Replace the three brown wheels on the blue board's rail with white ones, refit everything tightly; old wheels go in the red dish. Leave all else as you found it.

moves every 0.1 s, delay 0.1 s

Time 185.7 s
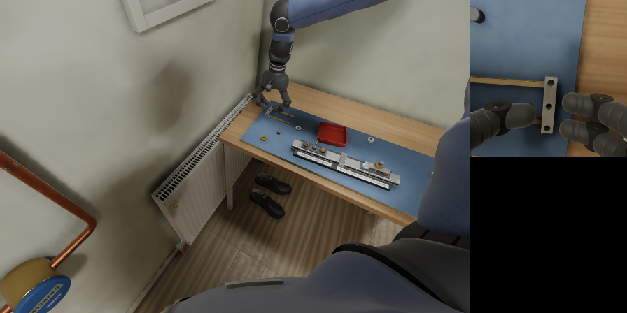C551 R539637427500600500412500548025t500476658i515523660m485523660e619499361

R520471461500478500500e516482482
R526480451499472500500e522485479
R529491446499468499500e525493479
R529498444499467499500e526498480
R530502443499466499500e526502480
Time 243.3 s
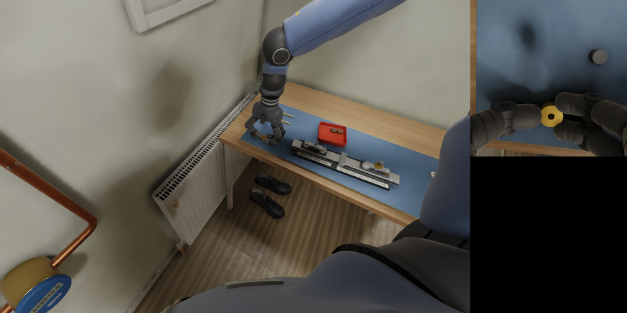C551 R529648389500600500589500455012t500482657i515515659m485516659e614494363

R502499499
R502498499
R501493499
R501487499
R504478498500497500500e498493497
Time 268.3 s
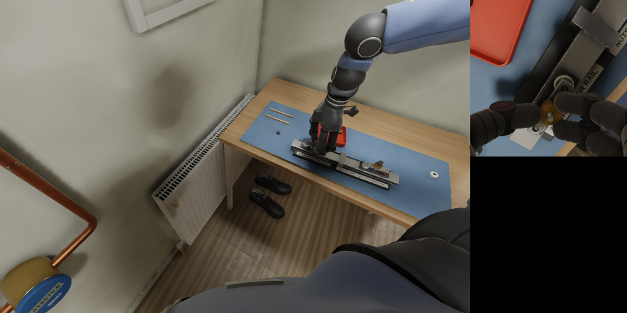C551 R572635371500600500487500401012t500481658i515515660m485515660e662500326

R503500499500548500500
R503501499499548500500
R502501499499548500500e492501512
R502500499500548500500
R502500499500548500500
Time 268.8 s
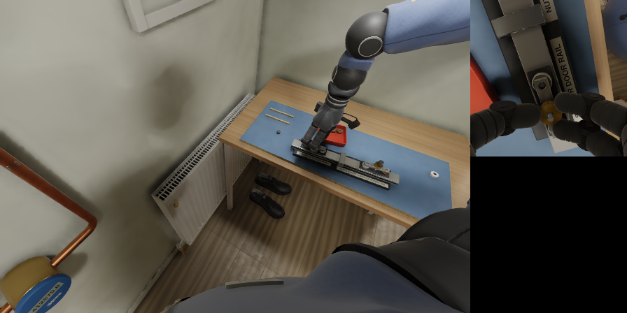C551 R573635371500600499415500447012t500481658i515515660m485515660e663502326

R502500499500548500500
R502500499500548500500e493501510
R502501499500548500500
R502501499500548501500
R501500499500548500500
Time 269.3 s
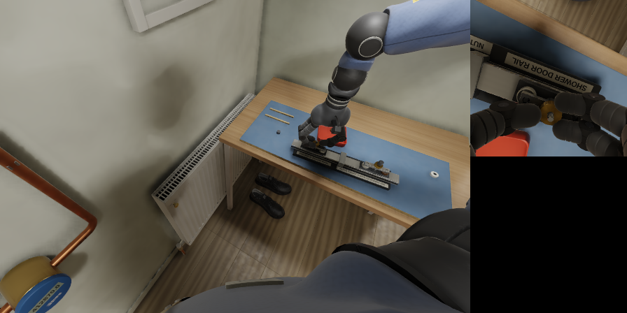C551 R573635370500600500409500541012t500481658i515515660m485515660e664504326

R501500499500548500500e492499511
R501500499500548500500
R501501499500548501500
R501501499500547501500i500497499
R501500499500542500500t500501499i500499499m500498499e492499511
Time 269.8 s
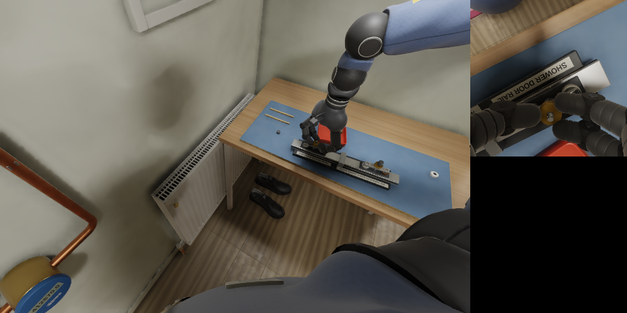C551 R572635370500600500474500596012t500481658i515515660m485515660e665505326

R501500499500534500500t500499500i500501500m500501500
R502501499500521500500t500498500i500502500m500502500
R502501499t500497500i500504500m500503500
Rt500496500i500504500m500504500
Rt500494500i500508500m500507500
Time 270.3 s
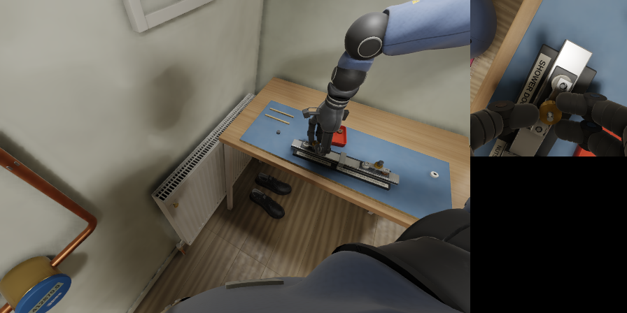C551 R572635370500600500506500600017t500478658i515518660m485518660e665506326

Rt500497500
Ri500504500
R502500499500491500500
R502500499500480500500
R502500499500467501500
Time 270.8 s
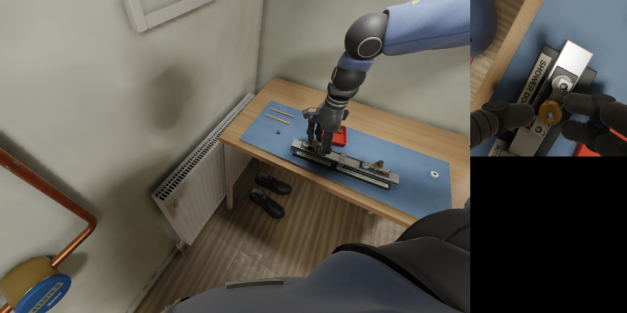C551 R572635370500600500497500600027t500474658i515524660m485524660e664506326

R502500500500458501500e491495509
R502500500500454500500
R502501500500453500500
R502501500500453500500e489493511
R502501499500453500500
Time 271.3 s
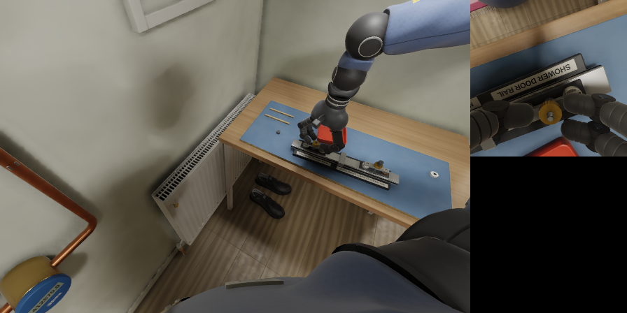C551 R573635370500600499427500568027t500474658i515524660m485524660e664505326

R502500499500453500500
R502500500500453500500e489492511
R501500500500456500500t500507500i500495500m500495500
R502501500500464500500
R502501500500476500500i500495500m500495500
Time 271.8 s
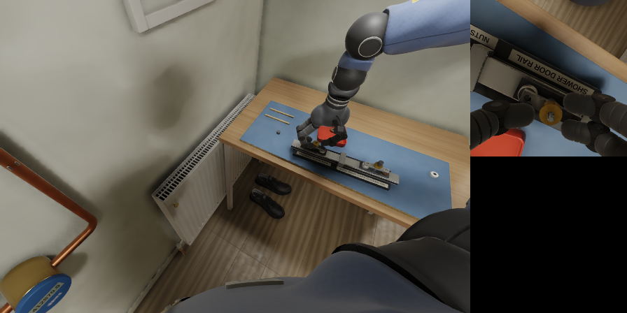C551 R573635371500600499400500491022t500477658i515522660m485522660e663503326

R502501499500489501500t500503500i500495500m500495500
R501500499t500497500i500495500m500495500
R501500499501500500500i500495500m500495500
Ri500498500m500500499
R502501500500500500500t500502500i500499499m500499499
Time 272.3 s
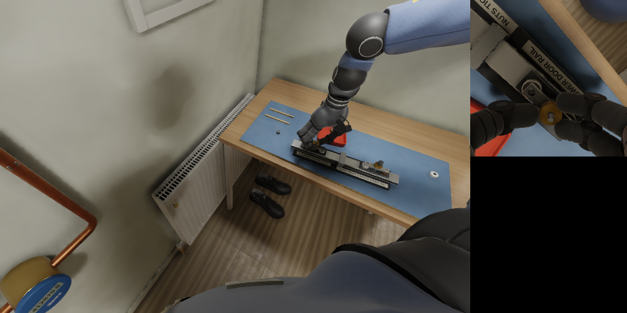C551 R572635371500600500403500476016t500478658i515516661m485516661e663502326

Rt500505498i500498498m500498498
Rt500506498i500497498m500496498
R502500499500504500500t500503499i500498499m500497499
R501500499500513500500m500497499
R501500499500523500500
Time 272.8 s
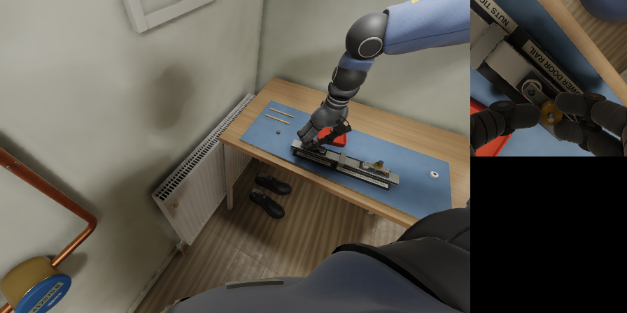C551 R573635371500600500402500480013t500481658i515516660m485516660e663502326

R502500499500533500500e493501510
R502500499500535500500
R502501499500530500500
R501501499500520500500i500498499
R501500500500510500500t500503499m500496498
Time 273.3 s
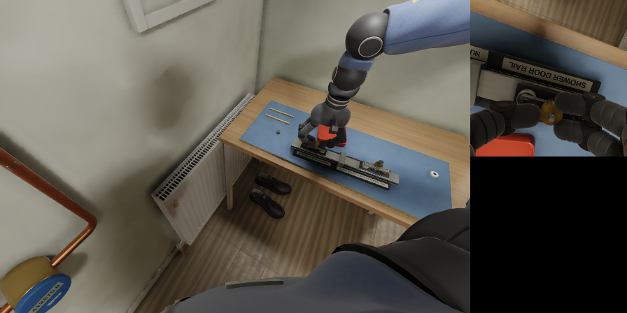C551 R573635370500600500406500535012t500481658i515515660m485516660e664504326

Ri500498499
hold
hold
R502500500500508501500t500504498i500497498m500494498
R502500500500518501500t500510495i500492496m500490495
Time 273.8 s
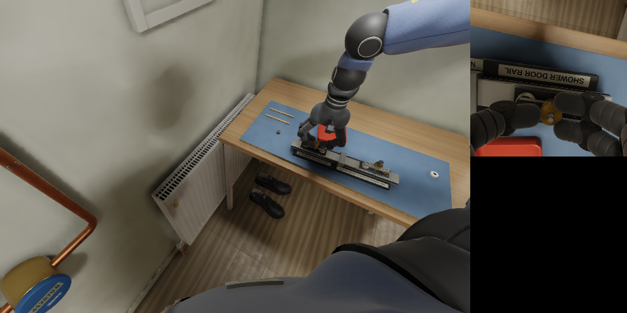C551 R573635370500600499408501539012t500481658i515514660m485516660e664504326

R502500499500528500500t500516490i500487492m500485491
R501500499500534500500
R501500500500537500500t500516491i500485492m500483491e492500511
R501500500500537500500
R501500500500532500500
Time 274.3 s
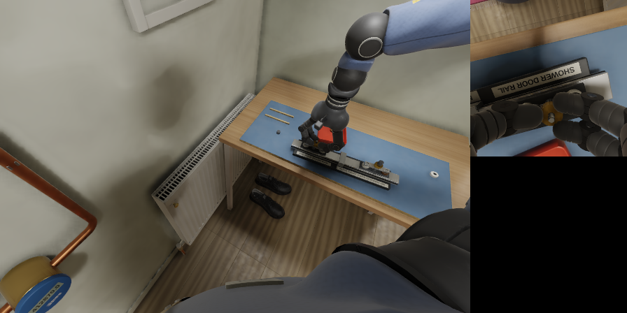C551 R573635370500600499443501582009t500483657i515513660m485515659e664505326

R501500500501524501500
R502500500501514501500
hold
hold
R502500500500512500500
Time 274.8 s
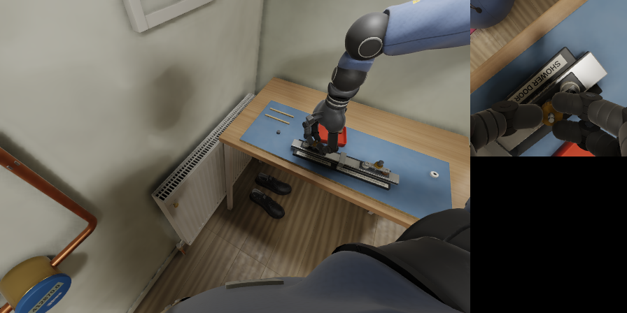C551 R572635370500600499468501595008t500483657i515512660m485515660e664505326

R502500500500522500500
R502500500500527501500
R503500500501525501500e494502508
R503500500501516501500
R504500500501507501500
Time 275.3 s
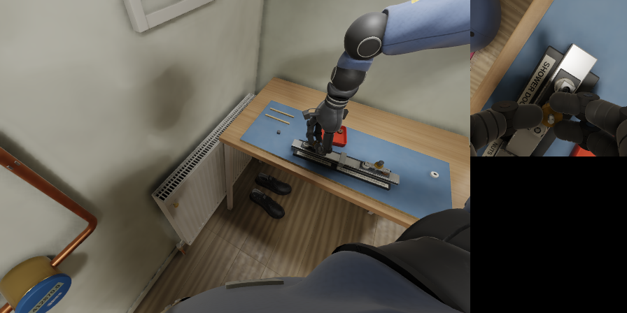C551 R572635370500600499505501600008t500483657i515509660m485517660e664506327

R504500500i500491493m500481490
hold
Rt500513493i500494497m500485493
Rt500505498i500498499m500495498
Rt500499500i500501500m500501500
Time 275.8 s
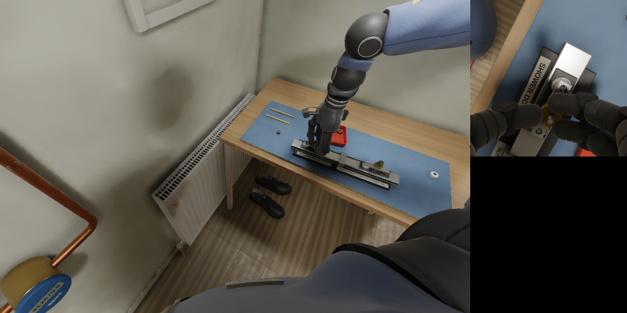C551 R572634370500600500507500600008t500482658i515508658m485517661e665506326

Rt500498500i500502500m500502500
Rt500497500i500504500m500503499
Rt500496499i500505500m500504499
Rt500492501i500516502m500508499
Rt500494501i500519503m500505500
Rt500498501i500520504m500502500
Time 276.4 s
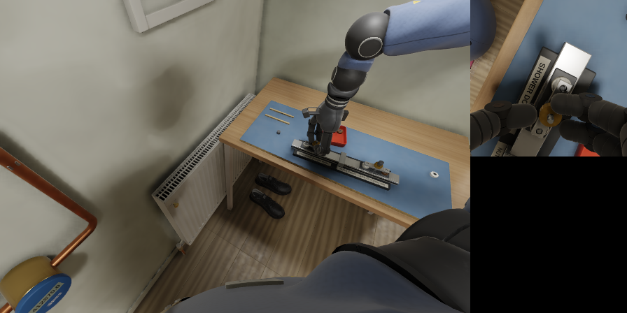C551 R572635370500600500507500600025t500474659i515519658m485525660e665507326

Ri500509502
R501500499t500505500i500497501m500496500
R501496499i500495500m500496500
R501491499i500495500
R501483499t500499500i500500499m500499500
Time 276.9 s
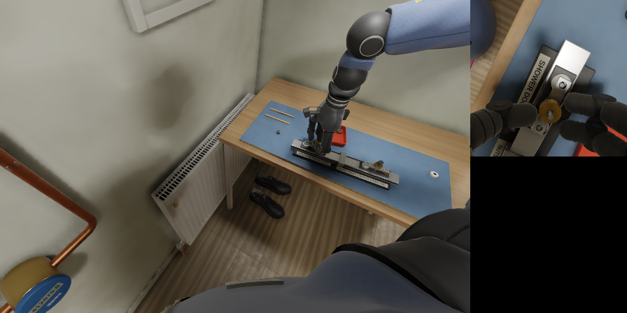C551 R572632370500600500507500600022t500478659i515523660m485521660e666506325

R500478500t500503498i500497499m500497499
R496478506500497500500t500501500i500497500m500499500
R490484513499494499500t500503498i500496499m500496498
R481496523499491499500t500499501i500498501m500501501
R474508531500487500500m500501501e456483543
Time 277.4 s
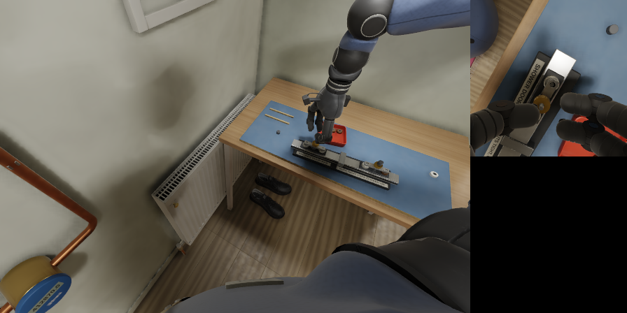C551 R567624376500600499499501600017t500480658i515520659m485518659e659497329

R469520538500484501500m500502501e450491550
R466527541501482501500e444496553
R468528538501483501500e445500550
R473524532501486501500e453504541
R482516522501491501500
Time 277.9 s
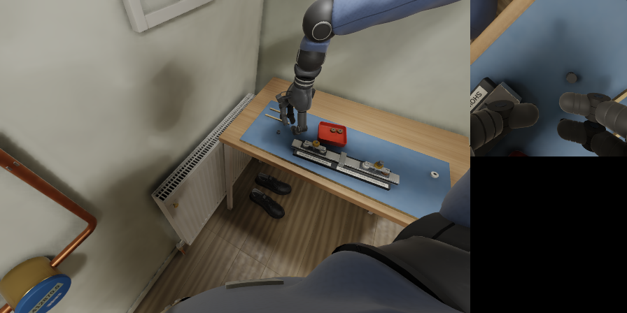C551 R551636395501600498471502596019t500478659i515520660m485520660e636495349

R490509512501495501500
R496503505502497501500
hold
hold
hold
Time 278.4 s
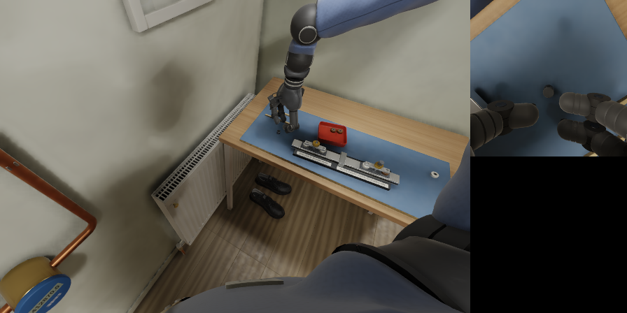C551 R548638399500600500466500594019t500478659i515520660m485520660e633495352

hold
hold
R501506499
R500511498
R500516498
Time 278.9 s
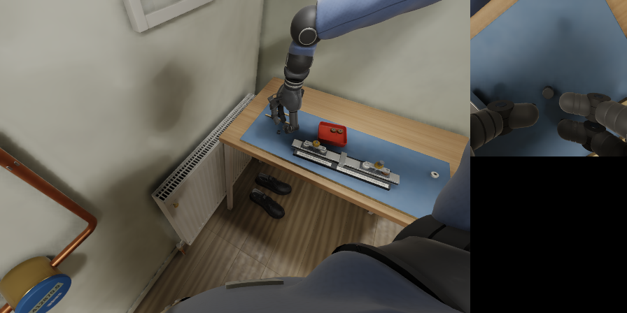C551 R547641399500600500466500594019t500478659i515520660m485520660e632496353

R500517498499501501500
R501515498
R502512499500500500500
R502508500
R501504499
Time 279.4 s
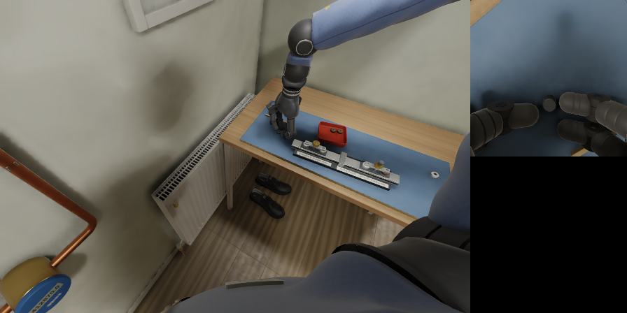C551 R547647398500600499466501594019t500478659i515520660m485520660e631500356

hold
Rt500505500i500495500m500496500
Rm500495500
Rt500505500i500494500m500495500
Rt500504500i500494500m500495500
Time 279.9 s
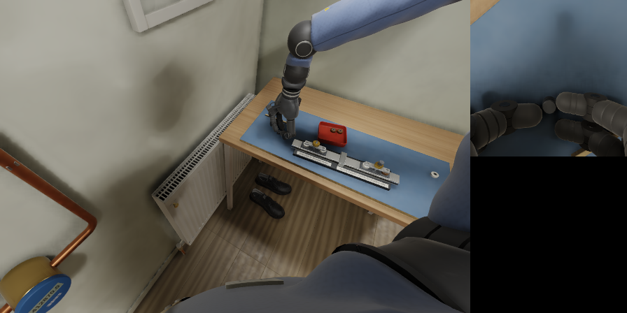C551 R547647398500600499466501594010t500483659i515515661m485516660e631500356

Ri500494500m500495500
Rt500498500i500500499m500495500
Rm500495500
Rt500498499m500495500
Rt500503499i500496499m500500499
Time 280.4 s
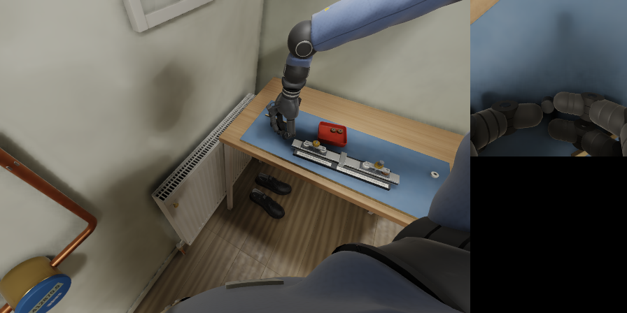C551 R547647398500600499466501594007t500482659i515514660m485508660e631500356

Rt500505498i500495498m500500498
Ri500495499
hold
hold
hold
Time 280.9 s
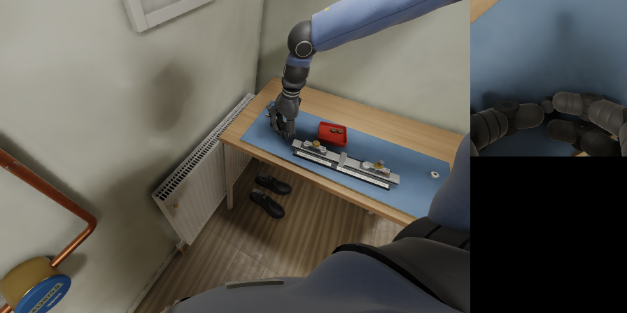C551 R547647398500600499466501594005t500484659i515513661m485509658e631500356

hold
R500501500
hold
hold
hold
